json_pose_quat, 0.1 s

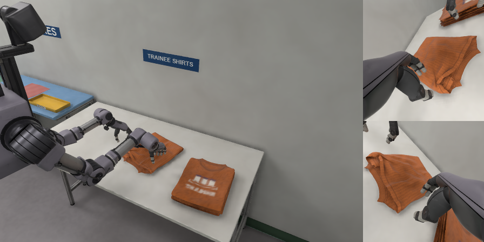R 629 -141 927, 3 0 -100, 88 48 2, 53, tips 15 13 124, 24 81 125, 5 80 126, -14 81 122, -35 81 109. L 628 140 920, 1 0 -100, -87 49 -1, 52, tips 15 -13 125, 24 -80 125, 5 -81 126, -14 -81 122, -35 -81 110. Base. Camera -164 -982 1900, 65 54 -53, 64 -77 2
{"right": {"position": [0.629, -0.141, 0.927], "rotation": [0.012, 0.511, 0.859, 0.006], "gripper": 0.053, "thumb": [0.015, 0.013, 0.124], "index": [0.024, 0.081, 0.125], "middle": [0.005, 0.080, 0.126], "ring": [-0.014, 0.081, 0.122], "little": [-0.035, 0.081, 0.109]}, "left": {"position": [0.628, 0.140, 0.920], "rotation": [0.004, -0.507, 0.862, -0.003], "gripper": 0.052, "thumb": [0.015, -0.013, 0.125], "index": [0.024, -0.080, 0.125], "middle": [0.005, -0.081, 0.126], "ring": [-0.014, -0.081, 0.122], "little": [-0.035, -0.081, 0.110]}, "base": [0.000, 0.000, 0.000]}

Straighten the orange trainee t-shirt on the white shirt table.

{"right": {"ring": [-0.014, 0.080, 0.122]}, "left": {"index": [0.023, -0.081, 0.125], "middle": [0.005, -0.081, 0.125], "little": [-0.035, -0.080, 0.110]}, "base": [-0.002, 0.007, 0.000]}
